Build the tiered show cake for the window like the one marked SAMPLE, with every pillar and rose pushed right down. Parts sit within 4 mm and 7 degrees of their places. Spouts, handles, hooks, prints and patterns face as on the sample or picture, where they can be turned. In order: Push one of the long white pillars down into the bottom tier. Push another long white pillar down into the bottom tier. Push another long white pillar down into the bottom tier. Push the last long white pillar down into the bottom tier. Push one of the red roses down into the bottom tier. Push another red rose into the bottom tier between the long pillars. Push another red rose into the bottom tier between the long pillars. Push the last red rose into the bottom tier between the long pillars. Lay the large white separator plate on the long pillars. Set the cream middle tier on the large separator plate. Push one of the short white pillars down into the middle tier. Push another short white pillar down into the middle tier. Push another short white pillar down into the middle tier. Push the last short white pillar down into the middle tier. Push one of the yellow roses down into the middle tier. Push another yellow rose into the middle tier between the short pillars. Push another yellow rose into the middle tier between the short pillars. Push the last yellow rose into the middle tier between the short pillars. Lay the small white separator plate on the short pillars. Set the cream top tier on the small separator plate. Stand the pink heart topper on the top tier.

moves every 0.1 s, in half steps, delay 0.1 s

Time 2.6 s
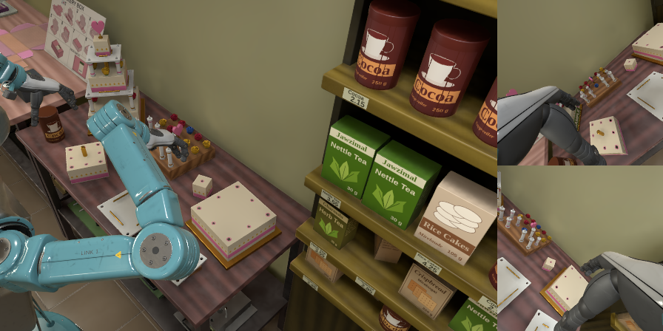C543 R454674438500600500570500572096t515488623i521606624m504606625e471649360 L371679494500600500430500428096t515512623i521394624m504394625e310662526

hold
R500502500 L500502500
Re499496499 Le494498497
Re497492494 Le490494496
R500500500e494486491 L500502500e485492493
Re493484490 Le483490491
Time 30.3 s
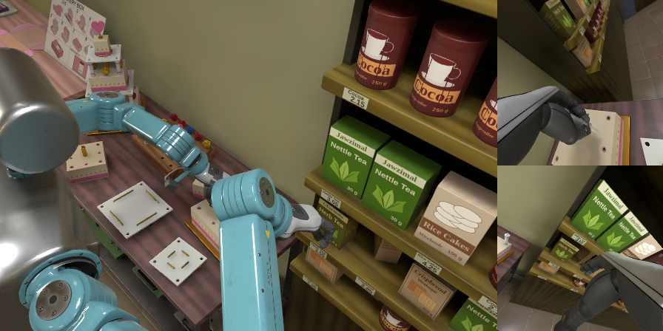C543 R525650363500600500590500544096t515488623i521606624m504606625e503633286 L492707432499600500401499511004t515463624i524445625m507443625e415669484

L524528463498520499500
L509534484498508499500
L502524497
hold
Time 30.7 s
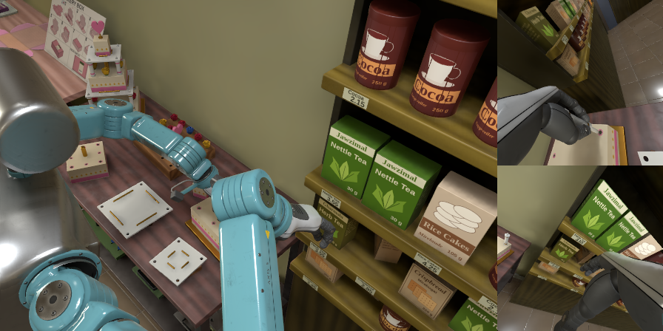C543 R525650363500600500590500544096t515488623i521606624m504606625e503633286 L495713427500600500402500521004t515463624i524445625m507443625e417672481

L500502500501500498500t501486495m499509496
hold
hold
L497502500500500497500
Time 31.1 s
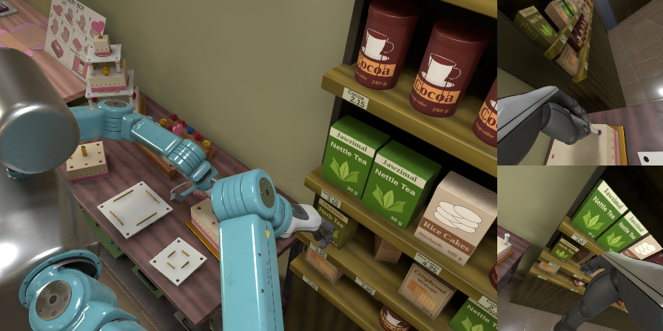C543 R525650363500600500590500544096t515488623i521606624m504606625e503633286 L495713427500600500402500521004t515463624i524445625m506443625e417672481

L498506499501500496500
L498510499502500494500
L498512499
L498516499
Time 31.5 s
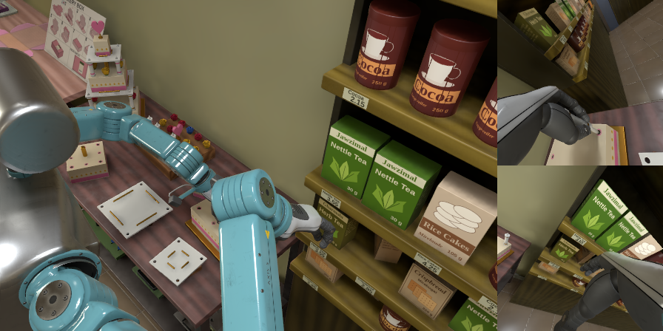C543 R525650363500600500590500544096t515488623i521606624m504606625e503633286 L495714427504600501402503521004t515463624i524445625m506443625e416673481

L500514500
L500510500
L499506502500500500500
hold
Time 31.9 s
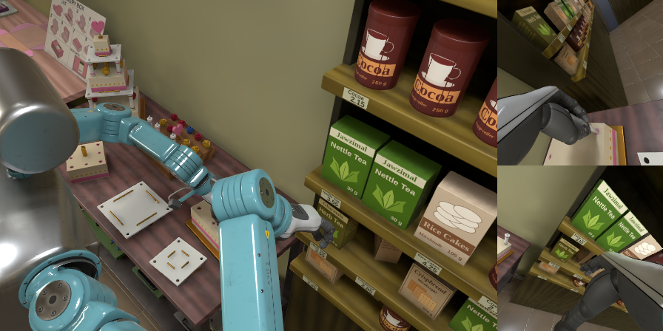C543 R525650363500600500590500544096t515488623i521606624m504606625e503633286 L495716427504600501402504521003t515463624i524445625m506443625e416674481

hold
L500516500
L500530500e497506498
L497540500
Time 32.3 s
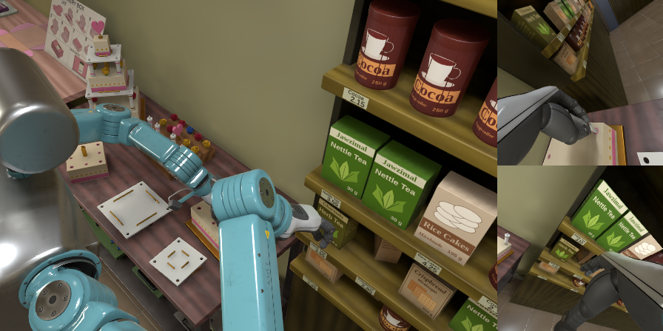C543 R525650363500600500590500544096t515488623i521606624m504606625e503633286 L495718427504600501402504521003t515463624i524445625m506443625e415675481

L496542502
L497540500
L499536502
L497526500
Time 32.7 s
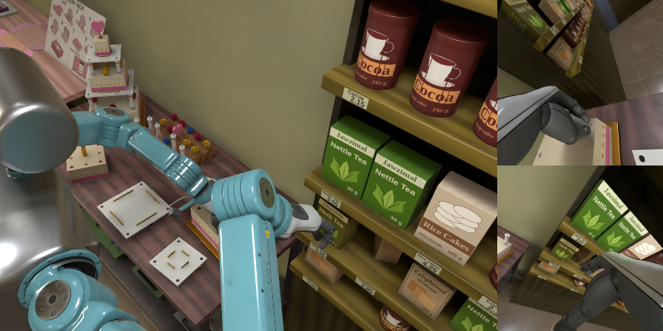C543 R525650363500600500590500544096t515488623i521606624m504606625e503633286 L495724427505600501402505521003t515464624i524446625m506444624e414678480

L496524502t502484495m500506498
L498514503
L499504502
L499502502
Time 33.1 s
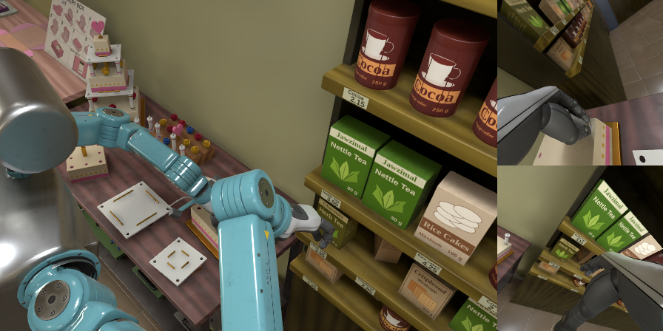C543 R525650363500600500590500544096t515488623i521606624m504606625e503633286 L495724427505600501402505521003t515463624i524446625m506444624e414678480

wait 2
Lt501492497i499504498m500504498
Lt500501500i500501500m500501500
Li500499500m500499500
Lt500502500i500499500m500498500
Lt500502500i500498500m500497500
Lt500503500i500497500m500497500
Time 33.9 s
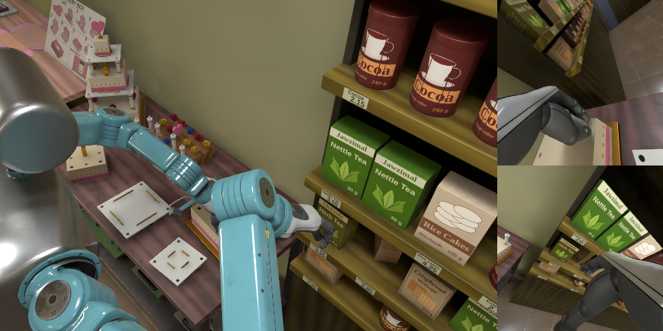C543 R525650363500600500590500544096t515488623i521606624m504606625e503633286 L495724427504600501402504521007t515465624i524444625m506442625e414678480

Lt500508500i500488500m500490501
Li500486499m500487501
Lt500506500i500490500
Li500497500m500497500
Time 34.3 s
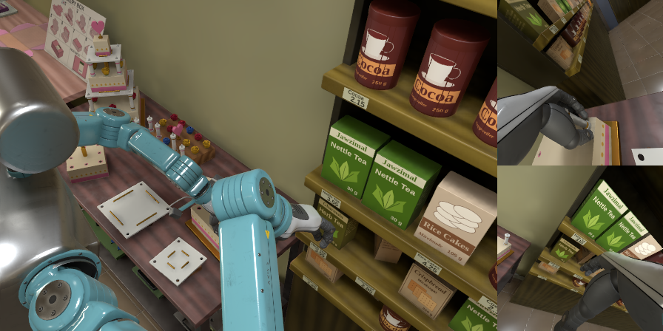C543 R525650363500600500590500544096t515488623i521606624m504606625e503633286 L495724427504600501402504521027t515473624i524431625m506430625e414678480

Lm500502500
hold
L500490500
L500472500
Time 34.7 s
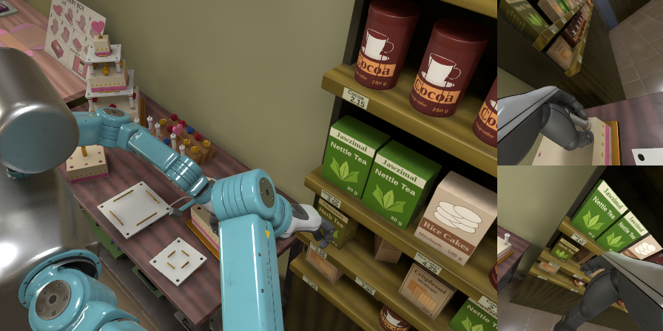C543 R525650363500600500590500544096t515488623i521606624m504606625e503633286 L495724427504600501402504521027t515474624i524432625m506432625e414678480

L502446501
L501418498
L496402505e513446517
L491402519e505442524
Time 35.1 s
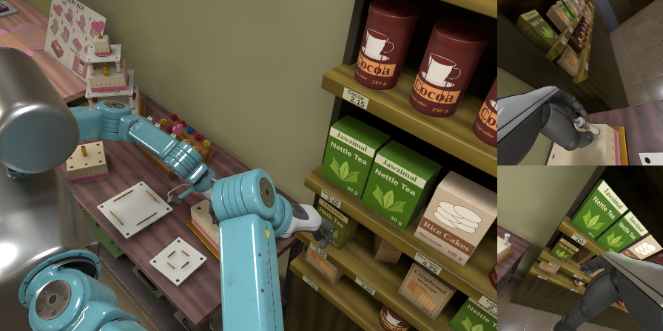C543 R525650363500600500590500544096t515488623i521606624m504606625e503633286 L495711427504600501402504521027t515474624i524432625m506432625e416673481

L480426545
L464468573499498502500
L453498592
L448508598499498502500
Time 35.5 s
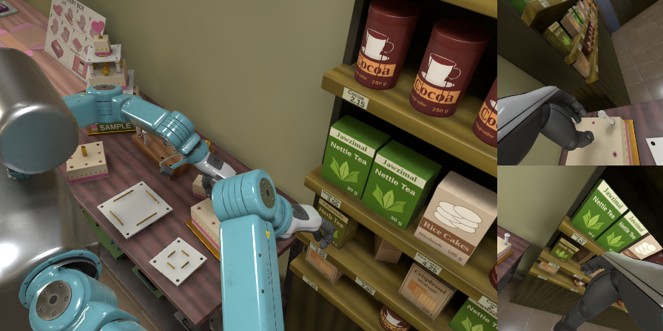C543 R525650363500600500590500544096t515488623i521606624m504606625e503633286 L488699441504600500402504520027t515474624i524432625m506432625e407664491

L450510600500498503500
L451510598500498503500
L451510598500498503500e414484529
L450510600499496502500
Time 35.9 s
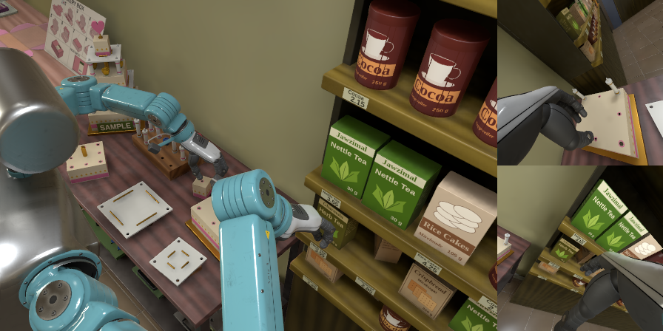C543 R525650363500600500590500544096t515488623i521606624m504606625e503633286 L479700459503600500402503519027t515474624i524432625m506432625e393664497

L450508600
L451510598
L451510598500498503500
L450510600
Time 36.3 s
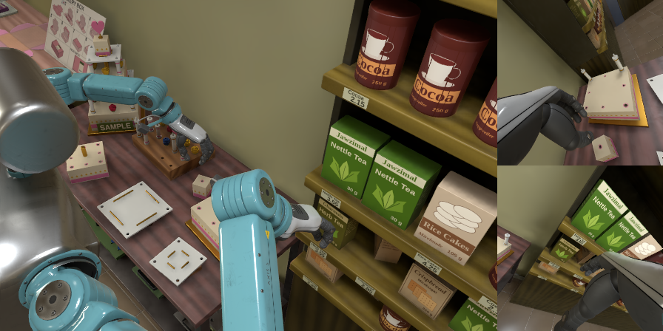C543 R525650363500600500590500544096t515488623i521606624m504606625e503633286 L468702481502600500401502517027t515474624i524432625m506432625e375661501

L450508600500498503500
L451508598499496502500
L451510598
L450510600502498501500e467486498
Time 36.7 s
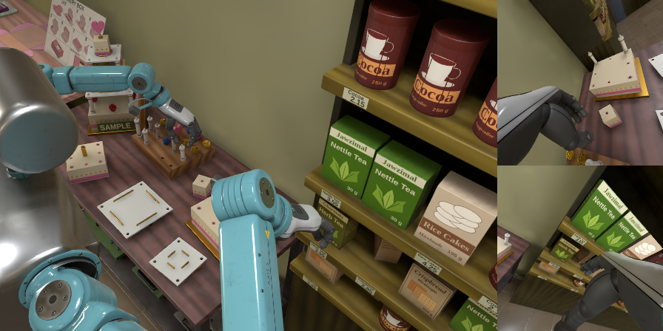C543 R525650363500600500590500544096t515488623i521606624m504606625e503633286 L457704502501600499401501515027t515474624i524432625m506432625e363659501

L452514596502498501500
L456518591
L464528570499498502500
L479536539
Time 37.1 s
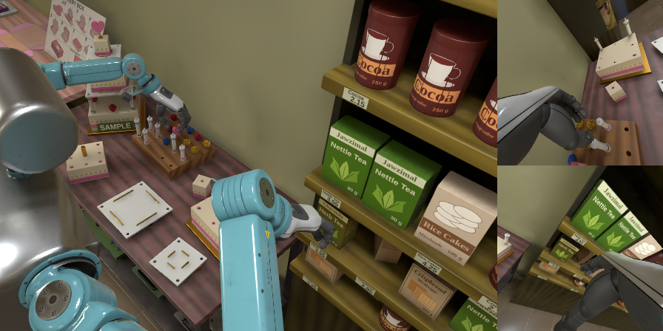C543 R525650363500600500590500544096t515488623i521606624m504606625e503633286 L448708522501600500401501513027t515474624i524432625m506432625e358657501

L492530514502500501500
L499516504
hold
hold
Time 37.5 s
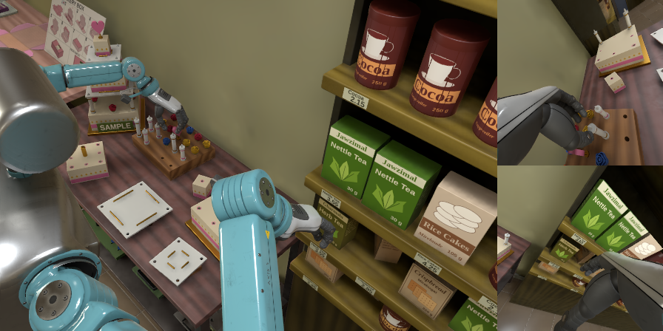C543 R525650363500600500590500544096t515488623i521606624m504606625e503633286 L446713525500600500401500513027t515474624i524432625m506432625e358659500

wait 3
L501498498
hold
L501500498
hold
hold
L500514500
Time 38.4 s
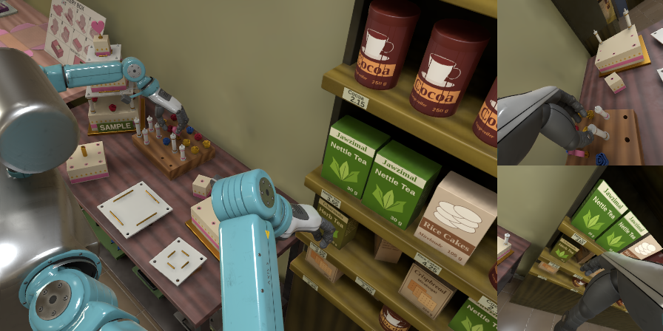C543 R525650363500600500590500544096t515488623i521606624m504606625e503633286 L446712525500600500401500513027t515474624i524432625m506432625e358659500

L502530501
L500548503
L500556500
L498562499
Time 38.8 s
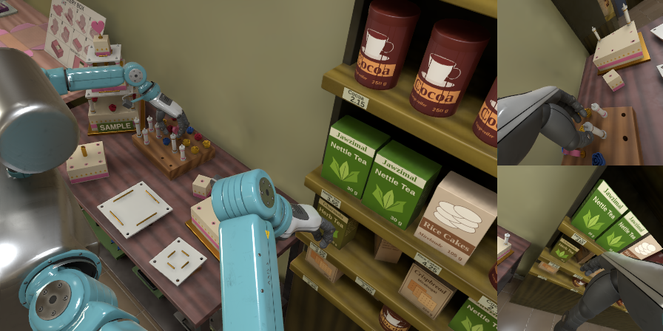C543 R525650363500600500590500544096t515488623i521606624m504606625e503633286 L446718525500600500401500513027t515474624i524432625m506432625e359661500

L500562500
L500552500
L500538500
L500520500
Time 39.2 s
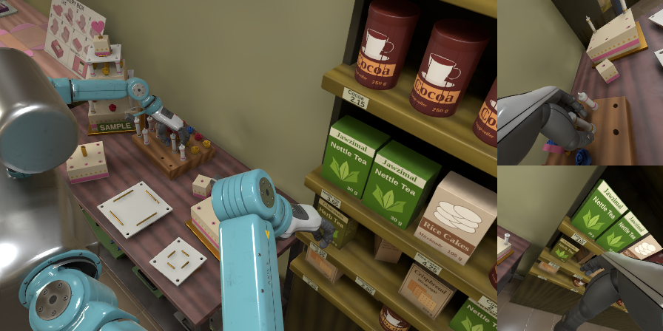C543 R525650363500600500590500544096t515488623i521606624m504606625e503633286 L446731525500600500401500513027t515474624i524432625m506432625e361666499

hold
hold
hold
Lt500496500i500504500m500505500
hold
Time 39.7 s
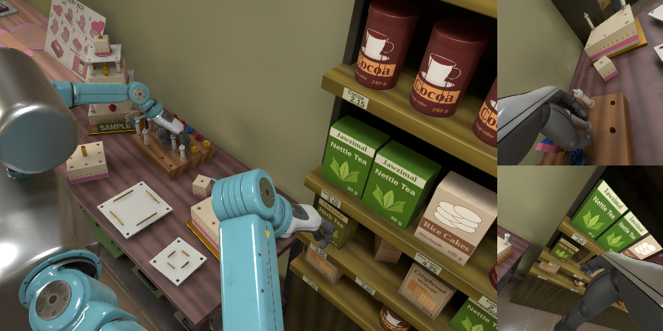C543 R525650363500600500590500544096t515488623i521606624m504606625e503633286 L446733525500600500401500513026t515474624i524432625m506433625e362667499

Lt500496500i500504500
Lt500496500i500504500m500505500
Li500504500m500505500
Lt500497500i500505500m500505500
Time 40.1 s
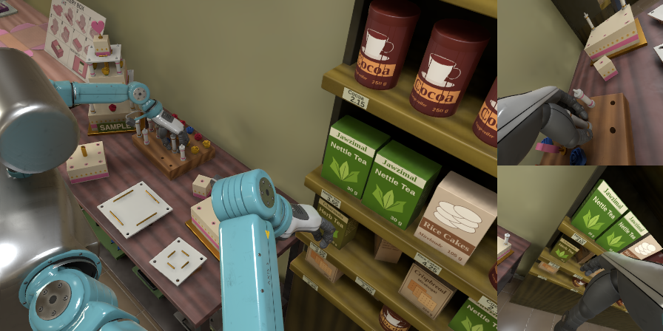C543 R525650363500600500590500544096t515488623i521606624m504606625e503633286 L446733525500600500401500513015t515469624i524438625m506439625e362667499

Lt500496500i500505500m500505500
Li500505500m500505500
Lt500496500i500505500m500505500
Lt500501500i500505500m500500499
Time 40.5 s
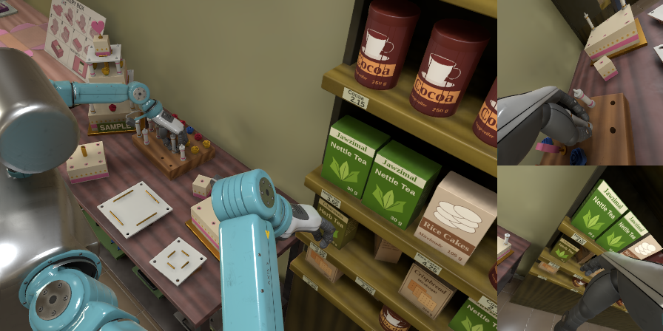C543 R525650363500600500590500544096t515488623i521606624m504606625e503633286 L446733525500600500401500513008t516466624i524443625m506443626e362667499

Li500505500
Lt500497500i499502500m500503499
Lt500490498i499502499m500506499
Lt501487497i498503498m500507498
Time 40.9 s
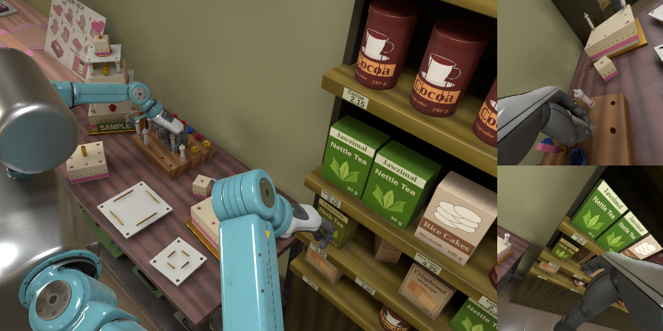C543 R525650363500600500590500544096t515488623i521606624m504606625e503633286 L446733525500600500401500513007t515467625i524446626m506443626e362667499

Lt501487496i499504498m500507497
Lt501487496i499505498m500509496
L498492499e498488503
L498474499m499510495
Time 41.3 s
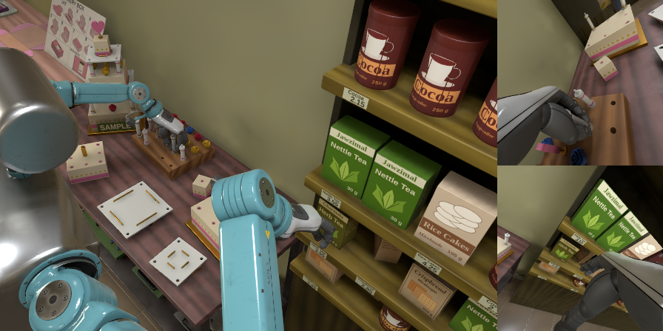C543 R525650363500600500590500544096t515488623i521606624m504606625e503633286 L446733525500600500401500513006t515465625i524445625m507443627e362667499

L500450500t501485495i498506498
L500432500t501484494i498507497m499511494
L501424498m499511494
L506420495500498500500
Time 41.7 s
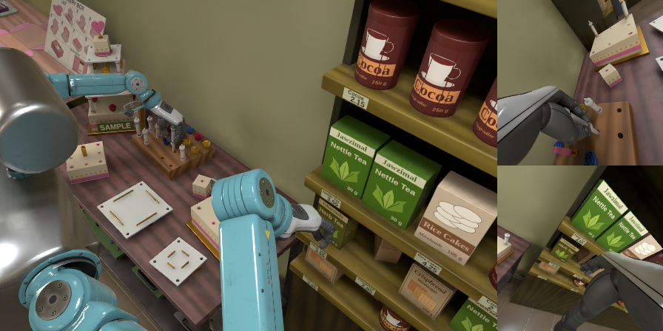C543 R525650363500600500590500544096t515488623i521606624m504606625e503633286 L446720525500600500401500513004t515464624i524445625m506445625e359661500

L518420486i498508497
L528422476500496500500
L541432463499494502500t502484495
L554446453499492502500
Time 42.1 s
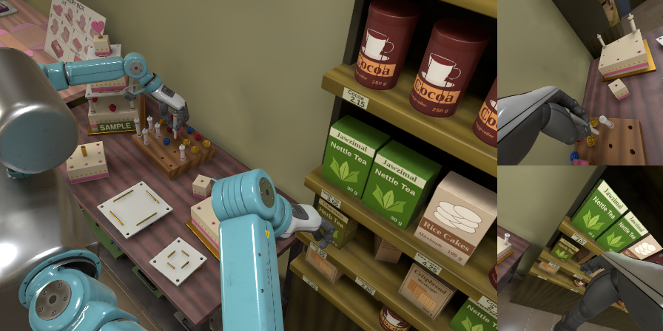C543 R525650363500600500590500544096t515488623i521606624m504606625e503633286 L450705521500600500401500511004t515464624i524445625m506445625e360658501

L565466441500490500500e542492506
L574484433500488500500e549498504
L579500429498488499500e562506500
L583510427498488499500
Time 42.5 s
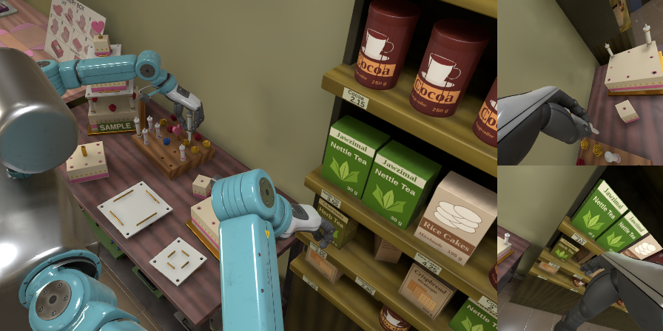C543 R525650363500600500590500544096t515488623i521606624m504606625e503633286 L467699506499600500400499502003t516464624i524445625m506445625e372657502

L583514427501488498500
L581518426501488498500
L581518426500486500500
L581518426500486500500t500485495
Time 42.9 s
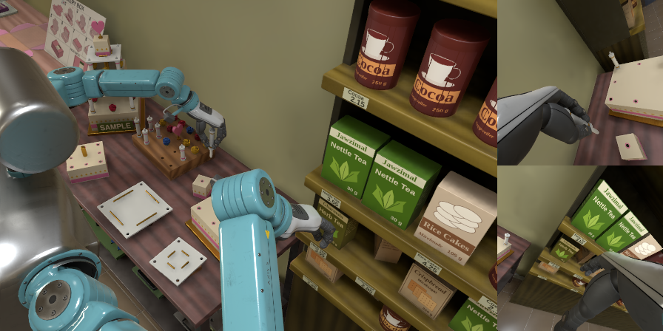C543 R525650363500600500590500544096t515488623i521606624m504606625e503633286 L482702492500600500400500494003t516464624i524445625m506445625e384660500

L578520430501488498500e583510471
L570530437501490498500
L552538452500492500500
L526542474
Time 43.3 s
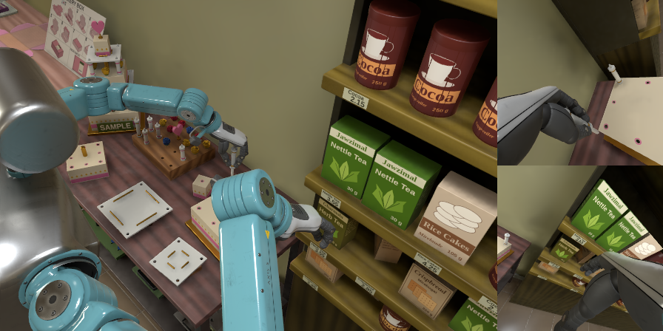C543 R525650363500600500590500544096t515488623i521606624m504606625e503633286 L499709477499600500401499485004t516464624i524445625m506445625e405664492

L507532493
L500518500
L500504500500500497500
hold
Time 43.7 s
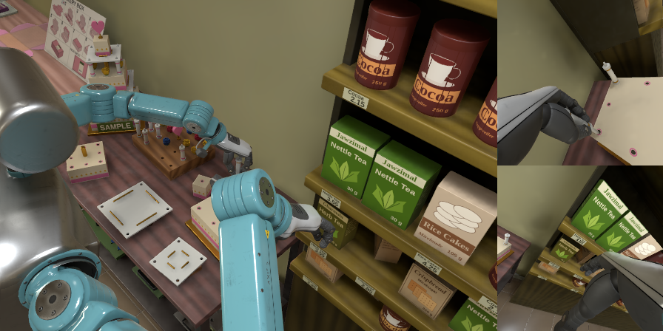C543 R525650363500600500590500544096t515488623i521606624m504606625e503633286 L500713476500600500401500485004t516464624i524445625m506445625e406666491

L500500500500500500500
L500500500501500498500
L498502499501500496500
L497506500502500494500
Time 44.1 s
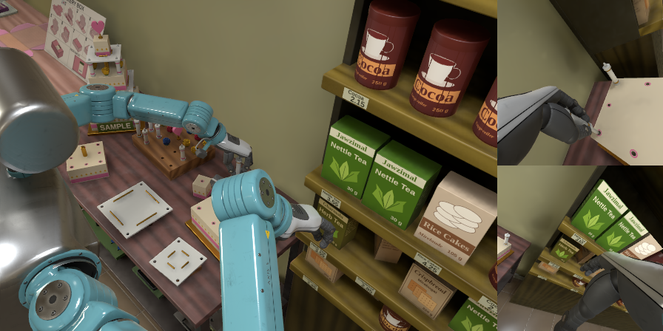C543 R525650363500600500590500544096t515488623i521606624m504606625e503633286 L500713476501600500401501485004t516464624i524445625m506445625e405666491

L497510500502500494500
L500512500
L500514500t499485494
L500512500
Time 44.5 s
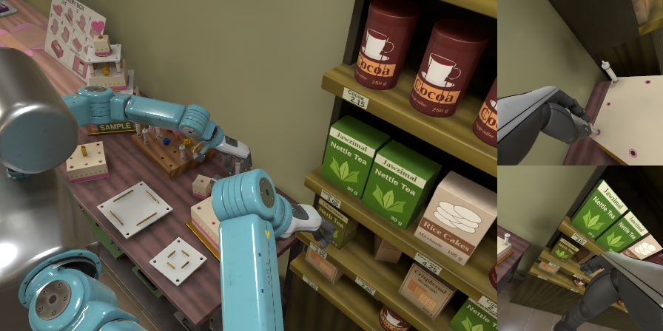C543 R525650363500600500590500544096t515488623i521606624m504606625e503633286 L500715476505600501401505485004t516464624i524445625m506445625e403668492

hold
hold
hold
L498516499500500500500
L498528499
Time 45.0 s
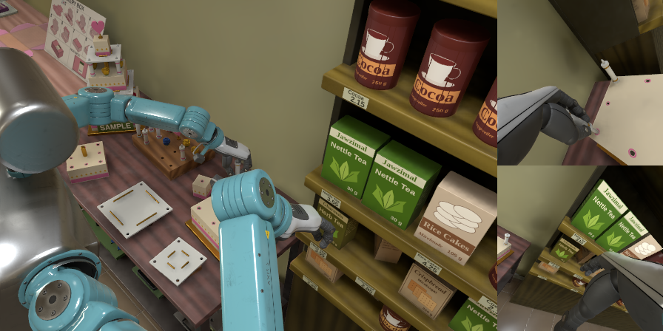C543 R525650363500600500590500544096t515488623i521606624m504606625e503633286 L500716476505600501401505485004t515464624i524445625m506446625e403669491

L498538499
L498544499
L497544498
L496538499
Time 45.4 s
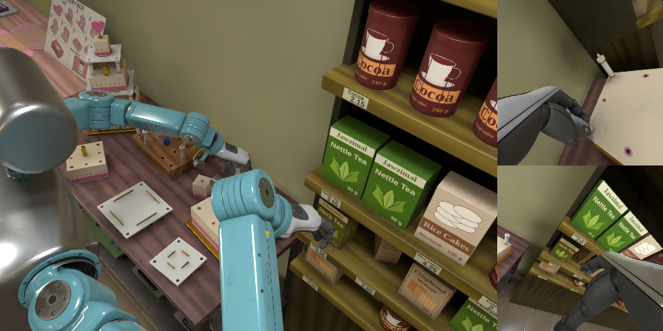C543 R525650363500600500590500544096t515488623i521606624m504606625e503633286 L500723476505600501401505485004t515464624i524445625m505446625e403672490

L497526500
L496522499
L497512500
L497502500e502492504
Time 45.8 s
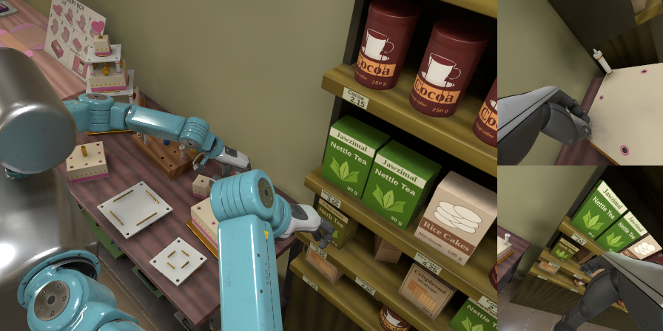C543 R525650363500600500590500544096t515488623i521606624m504606625e503633286 L500724476506600501401506485003t515465624i524446625m505446624e403673490

L497500500
hold
hold
Lt499492498i499504499m500504499
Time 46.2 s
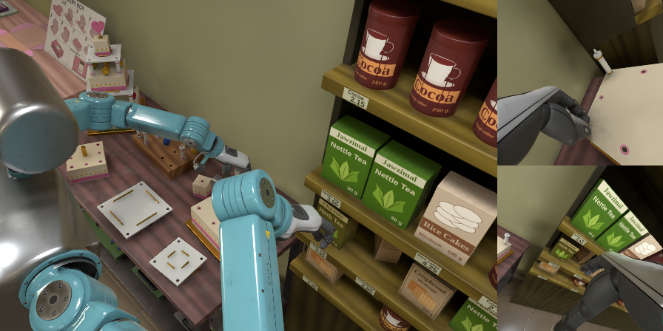C543 R525650363500600500590500544096t515488623i521606624m504606625e503633286 L500724476505600501401505485004t515464624i524446625m505446625e403672490

L500500500t501500500i500501500m500501500
Lt500501500i500499500m500499500
L500502500t500502500i500499500m500498500
Lt500502500i500498500m500497500
Lt500502500i500497500m500497500
Lt500508500i501487500m500488500
Li500487499m501485500
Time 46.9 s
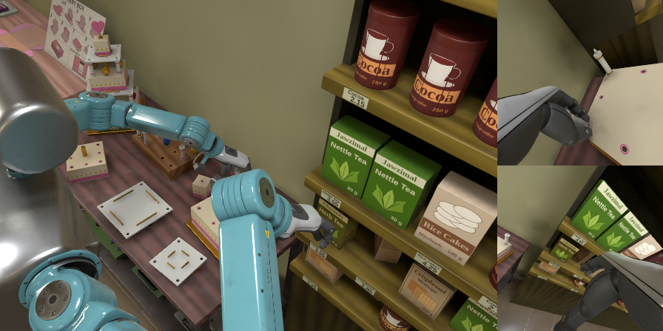C543 R525650363500600500590500544096t515488623i521606624m504606625e503633286 L500724476505600501401505485010t516468624i524442626m505443624e403672490

Lt500505500i500491500m501486501
Li499498500m501496501
Lm500501501
hold
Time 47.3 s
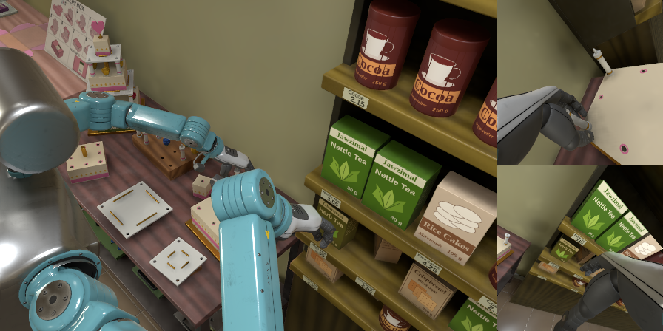C543 R525650363500600500590500544096t515488623i521606624m504606625e503633286 L500724476505600501401505485028t516474624i524432626m506430625e403672490

L500490500m500502500
L500472500
L502444501
L500416500
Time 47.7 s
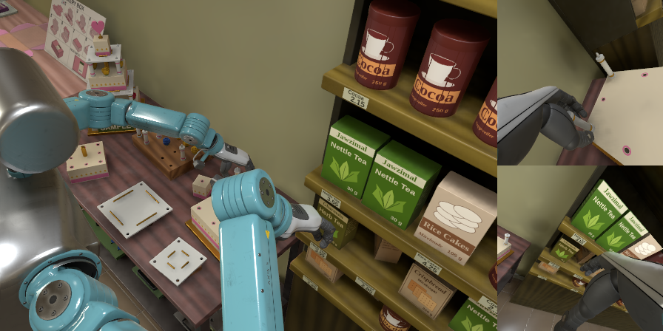C543 R525650363500600500590500544096t515488623i521606624m504606625e503633286 L500720476505600501401505485027t516474624i524432626m506432625e403671491

L494402505500496500500
L481404516500492500500
L459430532500484500500e467462525
L434470551499472502500
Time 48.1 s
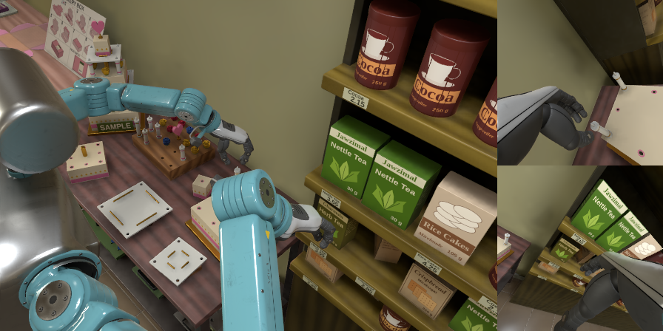C543 R525650363500600500590500544096t515488623i521606624m504606625e503633286 L497700478505600501402505481027t516474624i524432626m506432625e402663494

L416500565499464502500
L412508570499462502500
L412510570499462502500
L412510570499462502500
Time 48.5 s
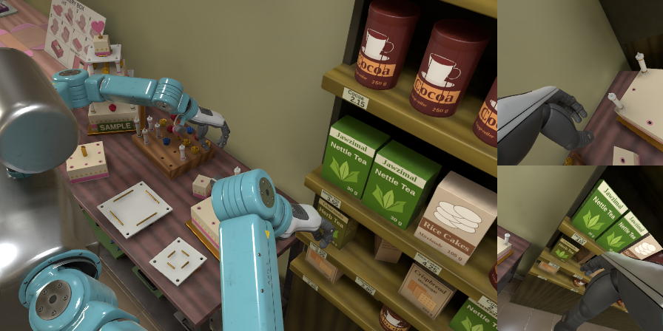C543 R525650363500600500590500544096t515488623i521606624m504606625e503633286 L480699492504600502410504456027t516474624i524432626m506432625e388661499

L411510569499462502500e421488510
L412510567499464502500e424484506
L412508567499464502500e427484501
L411510569498462503500
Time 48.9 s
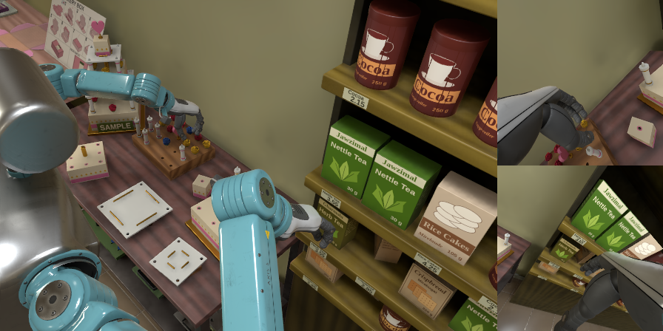C543 R525650363500600500590500544096t515488623i521606624m504606625e503633286 L458702508503600502428503431027t516474624i524432626m506432625e366658502

L412508570498462503500
L413510568499462502500
L411510569499462502500
L411508569499464502500
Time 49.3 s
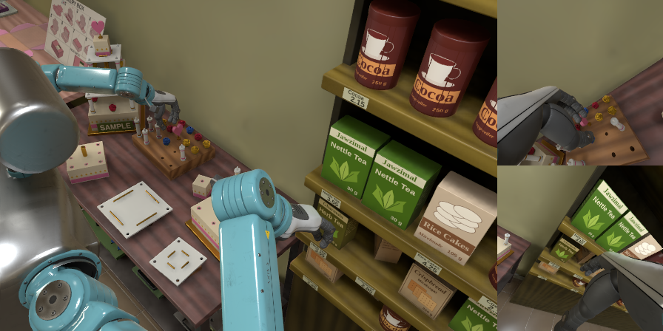C543 R525650363500600500590500544096t515488623i521606624m504606625e503633286 L442704521502600501447502415027t516474624i524432626m506432625e356656501

L411508569499464502500
L413510568499462502500
L417514566499464502500
L424518561499466502500
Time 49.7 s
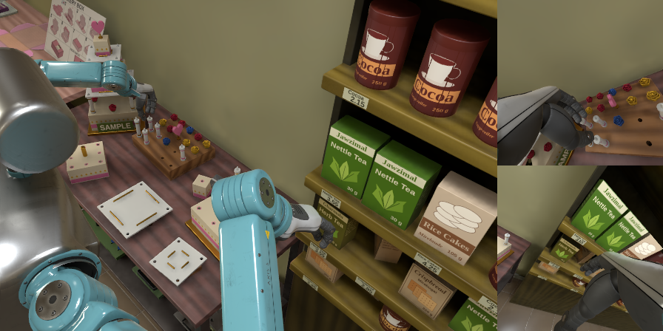C543 R525650363500600500590500544096t515488623i521606624m504606625e503633286 L421706537501600500475500403027t516474624i524432626m506432625e343651497

L440526545502474501500
L468536524502486501500
L489532509
hold
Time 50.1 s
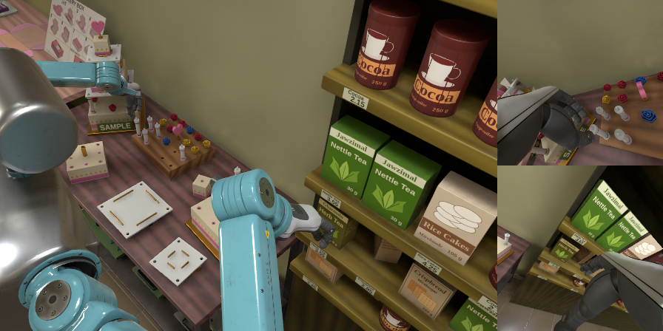C543 R525650363500600500590500544096t515488623i521606624m504606625e503633286 L413712544500600500487500401027t516474624i524432626m506432625e340651496

hold
hold
L502514501
L502530501
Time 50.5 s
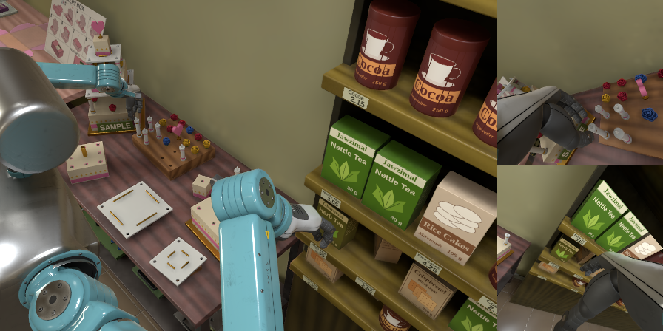C543 R525650363500600500590500544096t515488623i521606624m504606625e503633286 L413713544500600500487500401027t516474624i524432626m506432625e341652496

L502546501
L502556501
L500562500e516516505
L500562500e515514503
